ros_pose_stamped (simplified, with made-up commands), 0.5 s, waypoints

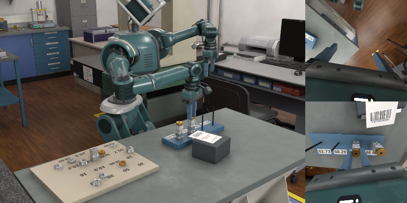R 428 -267 118, 0 1 -100, -16 -99 0, 24. L 381 169 209, 0 0 -100, 0 100 0, 110. Base. Camera 879 -1665 678, -39 86 -32, 91 41 -1
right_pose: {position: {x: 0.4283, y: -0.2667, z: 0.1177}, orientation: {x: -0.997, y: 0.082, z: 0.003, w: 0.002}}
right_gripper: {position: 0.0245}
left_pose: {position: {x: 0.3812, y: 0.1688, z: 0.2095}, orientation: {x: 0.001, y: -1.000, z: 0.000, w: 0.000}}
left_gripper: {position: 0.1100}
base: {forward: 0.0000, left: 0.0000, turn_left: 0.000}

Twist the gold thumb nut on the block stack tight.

right_pose: {position: {x: 0.4283, y: -0.2667, z: 0.1197}, orientation: {x: -0.996, y: 0.086, z: 0.002, w: 0.003}}
right_gripper: {position: 0.0355}
left_pose: {position: {x: 0.3811, y: 0.1687, z: 0.2102}, orientation: {x: 0.001, y: -1.000, z: 0.000, w: 0.000}}
base: {forward: -0.0001, left: -0.0001, turn_left: 0.000}
